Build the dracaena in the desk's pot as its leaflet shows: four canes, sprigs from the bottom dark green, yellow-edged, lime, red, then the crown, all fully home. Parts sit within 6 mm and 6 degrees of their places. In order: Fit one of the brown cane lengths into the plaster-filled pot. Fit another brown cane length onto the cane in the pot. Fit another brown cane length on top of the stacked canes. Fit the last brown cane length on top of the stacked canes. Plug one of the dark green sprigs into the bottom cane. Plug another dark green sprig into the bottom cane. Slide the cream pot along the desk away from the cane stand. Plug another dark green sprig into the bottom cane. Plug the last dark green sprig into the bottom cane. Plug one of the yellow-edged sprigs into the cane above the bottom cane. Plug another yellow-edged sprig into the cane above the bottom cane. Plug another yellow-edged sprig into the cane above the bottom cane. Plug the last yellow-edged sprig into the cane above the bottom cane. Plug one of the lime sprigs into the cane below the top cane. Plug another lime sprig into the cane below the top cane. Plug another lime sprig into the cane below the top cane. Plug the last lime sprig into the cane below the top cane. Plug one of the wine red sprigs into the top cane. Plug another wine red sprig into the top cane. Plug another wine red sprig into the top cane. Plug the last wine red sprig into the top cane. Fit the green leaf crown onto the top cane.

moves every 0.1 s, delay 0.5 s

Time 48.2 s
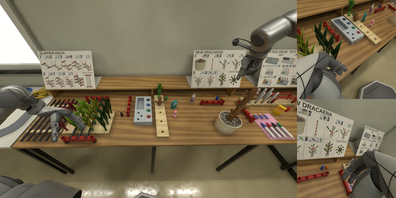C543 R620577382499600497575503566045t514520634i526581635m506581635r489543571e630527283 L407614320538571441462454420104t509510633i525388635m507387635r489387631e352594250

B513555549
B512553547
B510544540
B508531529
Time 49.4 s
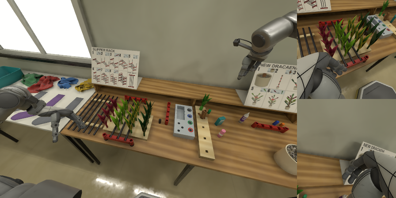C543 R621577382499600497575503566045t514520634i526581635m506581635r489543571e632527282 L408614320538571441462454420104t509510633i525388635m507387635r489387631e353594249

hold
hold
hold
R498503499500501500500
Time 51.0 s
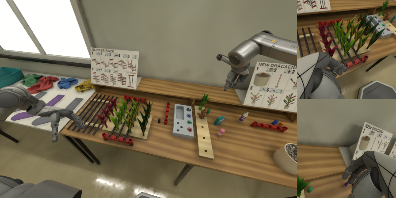C543 R612598381497600497589504545045t514520634i526581635m506581635r489543571e627535290 L407614320538571441462454420104t509510633i525388635m507387635r489387631e352594250

R487541500501512499500
R489534503501509498500
R491528506501506498500
R494520506501504499500
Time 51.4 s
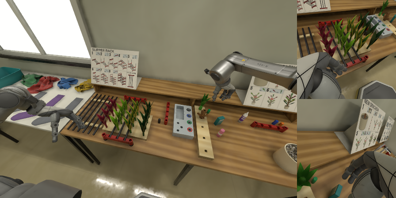C543 R605620378498600498597503522045t514520634i526581635m506581635r489543571e621545297 L407614320538571441462454420104t509510633i525388635m507387635r489387631e352594250

R497512504
R499505501500501500500
hold
hold
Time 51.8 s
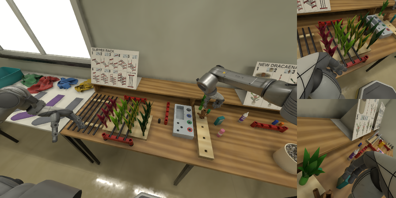C543 R599637379500600500600500506045t514520634i526581635m506581635r489543571e613556304 L407614320538571441462454420104t509510633i525388635m507387635r489387631e352594250

hold
hold
R501504499501500500500t500502500i500498500m501499500
R500509499t500503500i500499500m501500500
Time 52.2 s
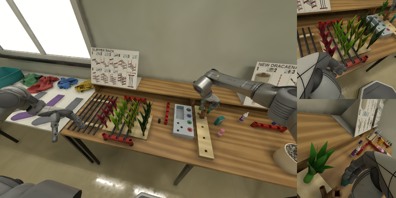C543 R598642381500600500600500503045t514520634i526581635m506581635r489543571e608561307 L408614320538571441462454420104t509510633i525388635m507387635r489387631e353594250

R500513499t500507499i500497500m500497500r500500499
R500514499t500501500m500498500r500500501
R500515499t500504500i500497500r499500500
R500515499t500498500i500501500r500500501
R500513499t500498500i500501500
R500510499
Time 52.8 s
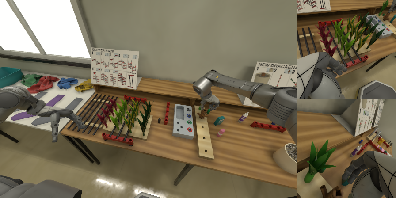C543 R598644381500600500600500503043t514522634i526580635m507581635r489543571e607562307 L408614320538571441462454420104t509510633i525388635m507387635r489387631e353594250

R501506499
hold
R501499498
hold
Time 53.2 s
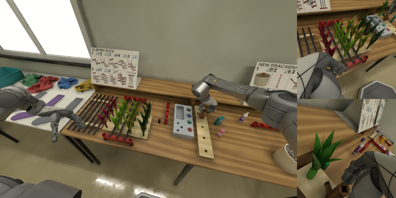C543 R598650381500600500600500503037t514525634i526578635m507579635r489543571e605566307 L408614320538571441462454420104t509510633i525388635m507387635r489387631e353594250

Rt500501500i500498500m500499500
Rt501504500i500495500m500496500
Ri500495500
Rt501504500i500495500m500496500
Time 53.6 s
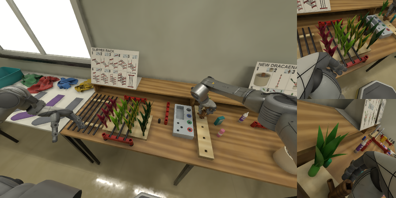C543 R598654382500600500600500503040t514523634i526579635m507579635r489543572e604568308 L408614320538571441462454420104t509510633i525388635m507387635r489387631e353594250

Rt500503500i500495500m500496500
Rt500503500i500495500m500496500
Rt500503500i500495500m500496500
Rt501503500i500495500m500496500
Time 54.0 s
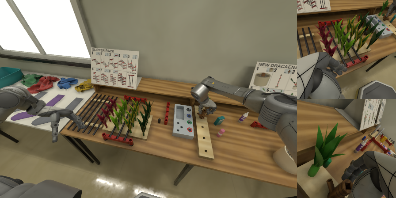C543 R598653381500600500600500503037t514524634i526577635m507577635r489543572e604568307 L408614320538571441462454420104t509510633i525388635m507387635r489387631e353594250

Rt500499500i500499500m500496500
Rm500496500
Rm500496500
Rm500496500
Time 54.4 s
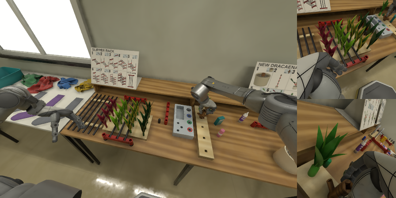C543 R598653381500600500600500503027t515528634i526570636m507572635r489543572e604568307 L408614320538571441462454420104t509510633i525388635m507387635r489387631e353594250

Rt500503500i500498500m499500500
Rt501508499i499496499m500499499r500500498
R500499499t501508499r500500497
R500494499t500508498i499495498m500497498r500500497
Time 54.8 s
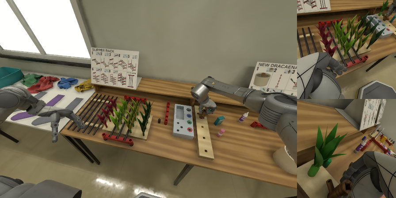C543 R598653381500600500600500503024t515528634i526569636m507567635r489543572e604568307 L408614320538571441462454420104t509510633i525388635m507387635r489387631e353594250

R501489499t500509498m500496498r500500497
R501485499t500509498i499494499r500500497
R500484498t500510498i499494499m500496499r500500497
R500484497500499501500t500511498r500500497
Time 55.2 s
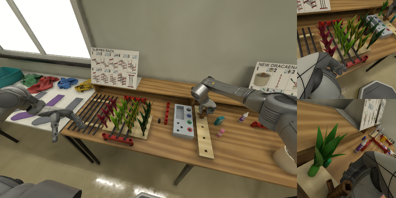C543 R598653381500600500600500503022t515528634i526568636m506566635r489543571e604568307 L408614320538571441462454420104t509510633i525388635m507387635r489387631e353594250

R501484495t500511498i499493498m500495499r500501497
R500481492500498500500t500511497r500501497
R499478489499496500500t500511497r500501497
R498471485499494501500t500512497m499495498
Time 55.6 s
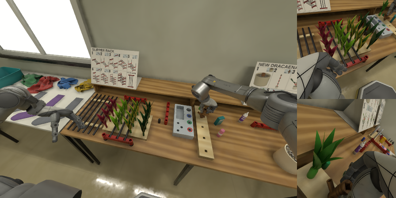C543 R598650381500600501600500503021t515529634i525568635m507565634r489543567e605565307 L408614320538571441462454420104t509510633i525388635m507387635r489387631e353594250

R498464481498492501500t500512497r500501498
R497457478498490500500t500514496i499492497m499494497e523475484
R496453475498487500500t500514496r499502499
R495451473498485501500t500514496
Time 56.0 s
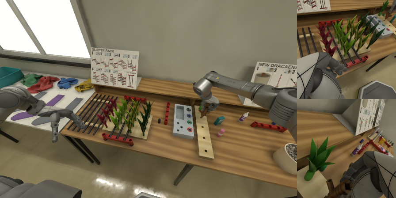C543 R597643380500600501600500505021t515529634i525567636m507565635r489544563e609561306 L408614320538571441462454420104t509510633i525388635m507387635r489387631e352594250

R495451472498483501500t500514497
R495452470498482501500t500514496
R494453468498481501500t500514496
R493455466498482501500t500514496
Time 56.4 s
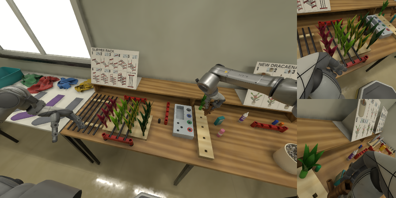C543 R596628372500600499599501516020t515530634i526567636m506565635r489545560e618551300 L407614320538571441462454420104t509510633i525388635m507387635r489387631e352594250

R493456465498483501500t500513496
R493458466498484501500t500513496
R494461469498486501500t500513496
R495466474498489501500t499514497
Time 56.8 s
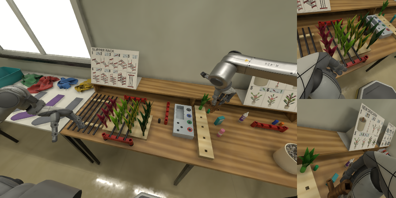C543 R593608361499600497592502540020t515530634i526567635m506564635r488547560e628537290 L407614320538571441462454420104t509510633i525388635m507387635r489387631e352594250

R495471479498492501500t499513497
R497479485498495501500t499514497
R499486491499497501500t499514497
R499493495t499514497
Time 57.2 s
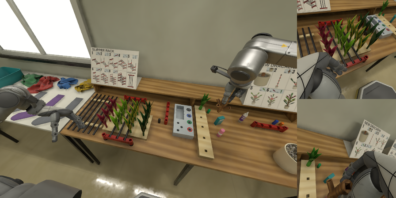C543 R590589347500600496579503562020t515530634i526567635m506564634r488547560e635526276 L407614320538571441462454420104t509510633i525388635m507387635r489387631e352594250

Rt499514496
Rt499514496
Rt499514496
Rt499514496m500496498
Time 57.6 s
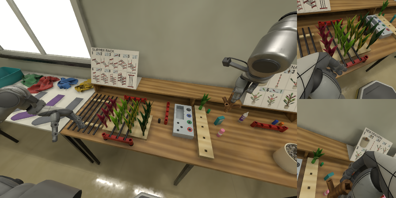C543 R588577338500600494570505571020t515530634i526567635m506564634r488547560e638520268 L407614321538571441462454420104t509510633i525388635m507387635r489387631e352594251

Rt499514496 B499495498
Rt499513496 B498485495
Rt498513496 B497473491
Rt498513497i498491498 B496462486
R507501497t498513497 B494453483
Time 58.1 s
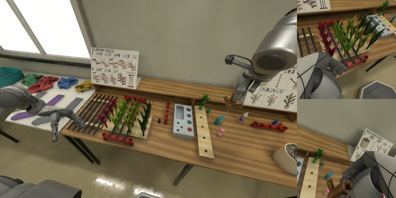C543 R588575337499600493569506572020t515530634i526567635m506564634r488547560e638519267 L407614321538571441462454420104t509510633i525388635m507387635r489387631e352594250

Rt498513497 B493446480
Rt498514496 B492440478
Rt498514496 B491436477
Rt498514496m501496499 B491434476
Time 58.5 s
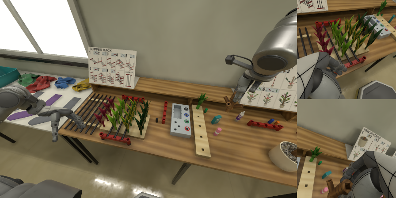C543 R588575337500600493569505572020t515530634i526567635m506565634r488547560e641519266 L409614320538571441462454420104t509510633i525388635m507387635r489387631e355594250

Rt498513496i499491497 B491433476
Rt498513496 B491435476
Rt498513496 B491438477
Rt498514496 B493445479
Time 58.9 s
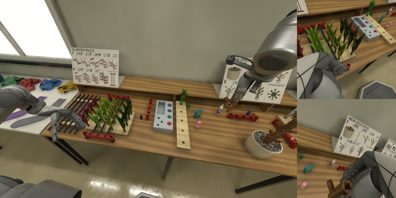C543 R588576337499600493569506572020t515530634i525567636m506565634r488547560e639520266 L408614320538571441462454420104t509510633i525388635m507387635r489387631e353594250

Rt498514496 B494451483
Rt498514496 B495460486
Rt498514496 B496470489
Rt498514496 B498481492
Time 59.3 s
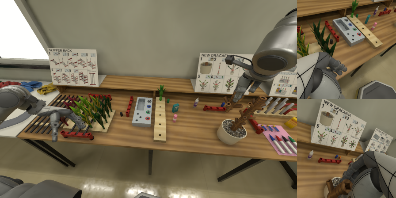C543 R588576337499600493569506572020t515530634i526567636m507565635r488547560e638520267 L407614320537571441462454420104t509510633i525388635m507387635r489387631e352594250

Rt498514496 B499491497
Rt498514496
Rt498514496
Rt497513496
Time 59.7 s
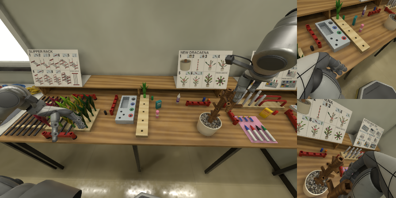C543 R587576337499600493569506572020t515530634i526567636m507565635r488547560e637520267 L407613321537572441462453420104t509510633i525388635m507387635r489387631e351594251

Rt497513496
Rt497514496
Rt498514497
Rt497514497
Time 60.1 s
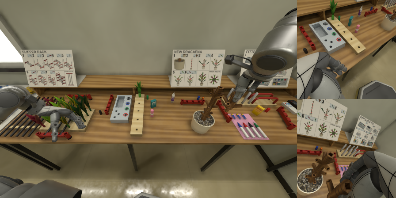C543 R587576337499600493569506572020t515530634i526567636m507565635r488547560e637520267 L407613321537572441462454420104t509510633i525388635m507387635r489387631e352594251

Rt497514496
Rt497514496
R501499499t497514496
R501497502500499500500t497513496
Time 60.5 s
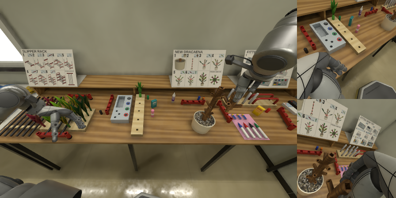C543 R588576337499600493569506572020t515530634i526567636m507565635r488547560e638520267 L407614321538571441462454420104t509510633i525388635m507387635r489387631e352594250

R502495507501498500500t497513496
R503490514502496500500t497514496
R503486521502495501500t497514496
R504479527502493501500t497514497
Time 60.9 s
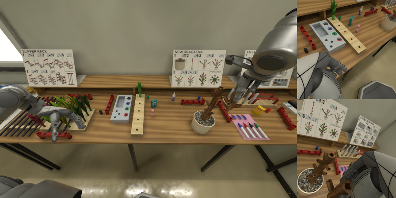C543 R588576337499600493569506572020t515530634i526567636m507565635r488547560e638520267 L407614321538571441462454420104t509510633i525388635m507387635r489387631e352594250

R505474532503492501500t497513497
R505471533503491501500t497514496
R505472532503491500500t497514496
R504481529503493500500t497514496
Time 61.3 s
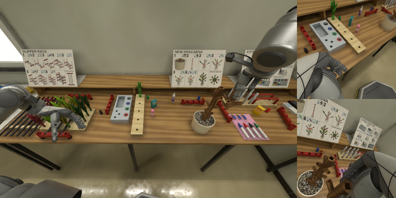C543 R588573341500600494567505574020t515530634i526567636m507565635r488547560e638519268 L407614321538571441462454420104t509510633i525388635m507387635r489387631e352594250

R504492524503494501500t497513496
R503503515502496501500t497513496
R502508506502498500500t497513496
R501507501t497514497
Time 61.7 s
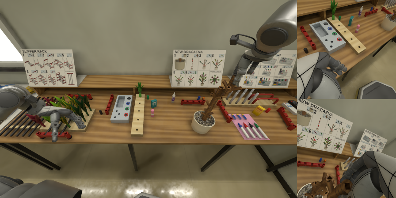C543 R590563354499600496558504581020t515530634i526567636m507565635r488547560e636518271 L407614321538571441462454420104t509510633i525388635m507387635r489387631e352594250

Rt497514497
Rt497514497
Rt497514496
Rt497514496
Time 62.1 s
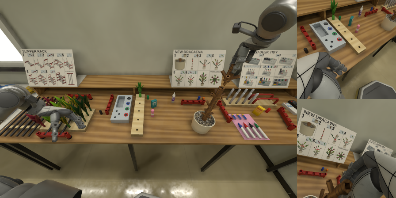C543 R592559365498600499550502586020t515530634i526567636m507565635r488547560e634519275 L407614320538571441462454420104t509510633i525388635m507387635r489387631e352594250

Rt497514496
R501499498t497513496
R502499498t497513496
Rt497513496
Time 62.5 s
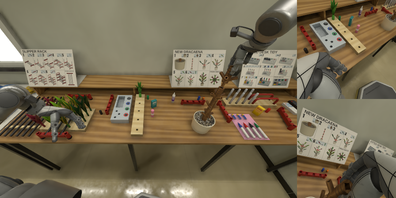C543 R592561366498600500550501587020t515530634i526567636m507565635r488547560e634520275 L407614320538571441462454420104t509510633i525388635m507387635r489387631e352594250

Rt497514496
Rt497514496
Rt497513496
R500500498t497513497
R500502498501500500500t497513497
R500504499501501499500t497513497
R500505499501501499500t497514496
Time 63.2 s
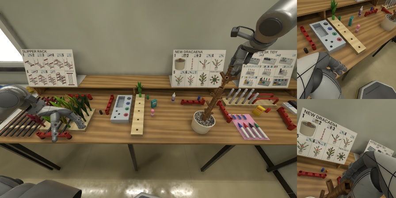C543 R592561366498600500550501587020t515530634i526567636m507565635r488547560e634520275 L407614320538571441462454420104t509510633i525388635m507387635r489387631e352594250

R500505499501501499500t497514496
R501505498t497514496
R501506498t497513496
R501507498t497513496
R500508499t497513496
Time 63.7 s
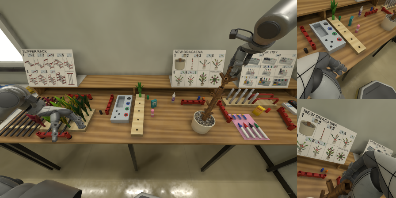C543 R592563366499600501551500586020t515530634i526567636m507565635r488547560e634520275 L407614320538571441462454420104t509510633i525388635m507387635r489387631e352594250

R500509499t497514497
R501508499t497513497
R501507498t497513497
R501505498t497514496
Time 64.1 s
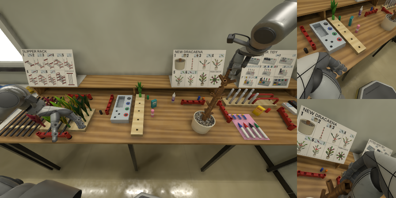C543 R592566366500600502551499586020t515530634i526567636m507565635r488547560e634521275 L407614320538571441462454420104t509510633i525388635m507387635r489387631e352594250

Rt497514496
R500501499t497514496
Rt497513496
Rt497513496
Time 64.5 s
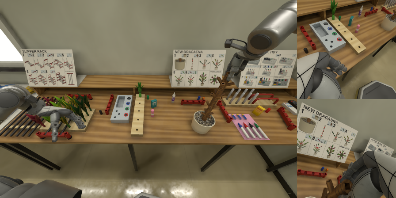C543 R592569366500600501551499586020t515530634i526567636m507565635r488547560e635522275 L407614320538571441462454420104t509510633i525388635m507387635r489387631e352594250

Rt497513496
R501501498t498508498i499495498m500498499
Rt500501500i500499500m500499500
Rt500499500i500501500m500501500
Ri500501500m500501500
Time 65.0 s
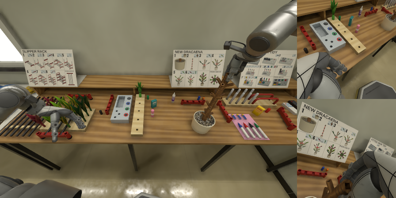C543 R592570366500600502551498586020t515530634i526567636m507565635r488547560e635523275 L407614321538571441462454420104t509510633i525388635m507387635r489387631e352594250

Ri500501500m500502500
Rt500499500i500501500m500502500
Rt499496500i500505500m500505500
Rt499492500i499511499m500511500r500498505
Rt498491500i499512499m500513500r501497507
Rt499494500i500508500r501497507
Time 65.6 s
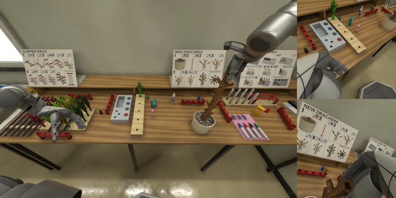C543 R592571366500600502551499586023t515528634i526568636m507566635r488547560e635523275 L407614321538571441462454420104t509510633i525388635m507387635r489387631e352594250

Rt500498500r500499506
Rt500501500r500500504
R501497499r500500503
R501491499
R501486499
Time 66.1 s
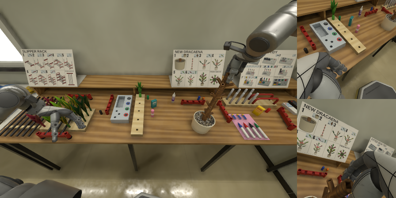C543 R592571366500600502551499586040t514521634i526578635m507576635r489545564e635523275 L407614320538571441462454420104t509510633i525388635m507387635r489387631e352594250

R501484498t500501500
R501483498
R501483499
R499484499501499501500
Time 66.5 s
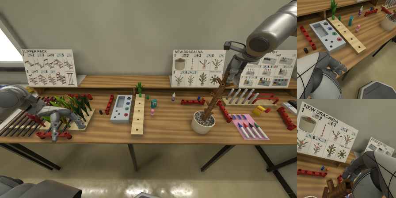C543 R592571366500600502551499586046t513519634i526582635m507581635r489544571e635523275 L407614320538571441462454420104t509510633i525388635m507387635r489387631e352594250

R497486498501497502500
R490490497502495503500
R477495496502493504500
R466501495501491505500e496501507
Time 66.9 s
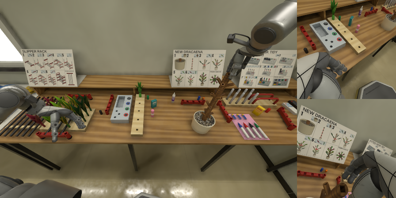C543 R592564366500600502551499586045t514520634i526582635m507581635r489543571e634521275 L407614320538571441462454420104t509510633i525388635m507387635r489387631e352594250

R458510496501491505500e493503513
R455518499500491505500
R458526502500491505500
R465528503500492505500
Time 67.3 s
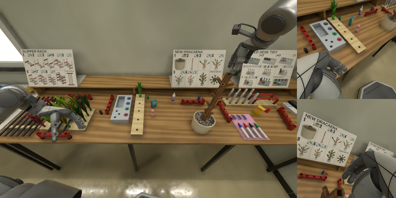C543 R590559366497600503548498588045t514520634i526582635m507581635r489543571e634519274 L407614320538571441462454420104t509510633i525388635m507387635r489387631e352594250

R473525503500494504500
R480519503500496503500
R486513502500497502500
R491507500
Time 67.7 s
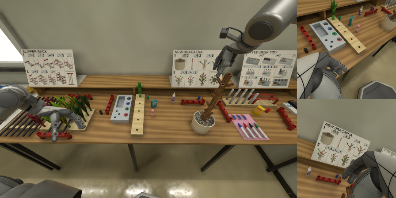C543 R573563365490599504536500593045t514520634i526582635m507581635r489543571e632521279 L407614321538571441462454420104t509510633i525388635m507387635r489387631e352594250

R497502499500499501500
hold
hold
hold
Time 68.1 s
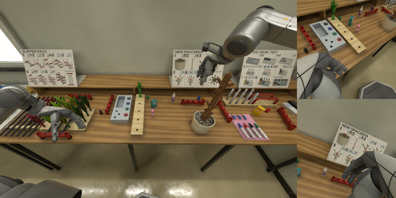C543 R559574367485599502527502596045t514520634i526582635m507581635r489543571e629527286 L407614320538571441462454420104t509510633i525388635m507387635r489387631e352594250

B500502501
B502508506
B504519514
B507530522
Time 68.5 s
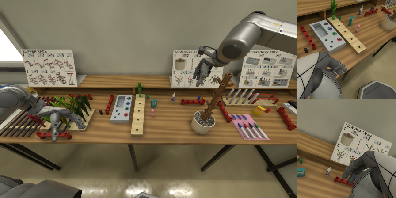C543 R557576367484599501525503597045t514520634i526582635m507581635r489543571e628528287 L408614320538571441462454420104t509510633i525388635m507387635r489387631e353594250

B509539528
B510547535
B511554540
B512559543
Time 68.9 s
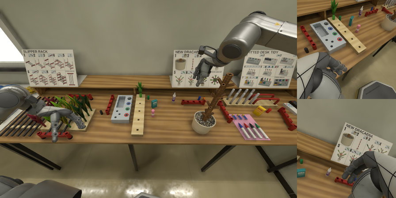C543 R557576368483599501525503597045t514520634i526582635m507581635r489543571e627528288 L407613321537572441462454420104t509510633i525388635m507387635r489387631e351594251

B512563546
B512564548
R499499498 B512564548
B512562546
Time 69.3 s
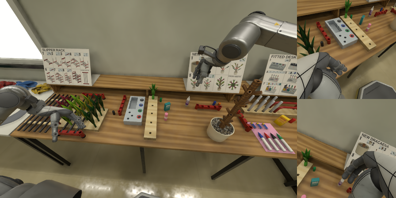C543 R557576368483599501525503597045t514520634i526582635m507581635r489543571e627528287 L407614321537571441462453420104t509510633i525388635m507387635r489387631e352594250

B511558543
B510552538
B509545533
B508536527
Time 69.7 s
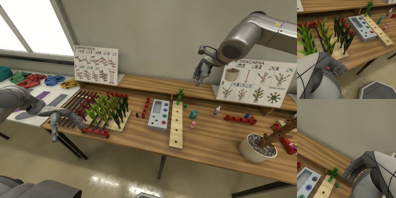C543 R557576367483599501525503597045t514520634i526582635m507581635r489543571e628528287 L407614320537571441462454420104t509510633i525388635m507387635r489387631e352594250

B506527520
B504517513
hold
hold
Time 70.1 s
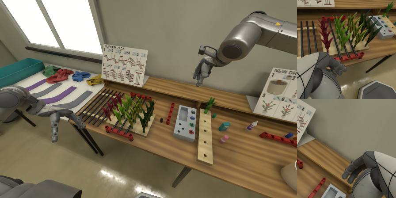C543 R557576367484599501525503597045t514520634i526582635m507581635r489543571e629528286 L408614320538571441462454420104t509510633i525388635m507387635r489387631e353594249

hold
hold
hold
hold
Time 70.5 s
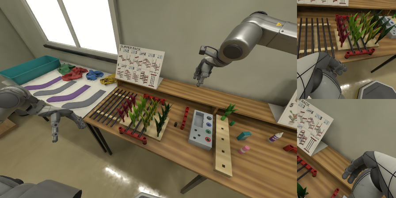C543 R558576367484599501525503597045t514520634i526582635m507581635r489543571e630528286 L408614320538571441462454420104t509510633i525388635m507387635r489387631e354594249

hold
hold
R502499498
Rt500499501i499502501m499499500
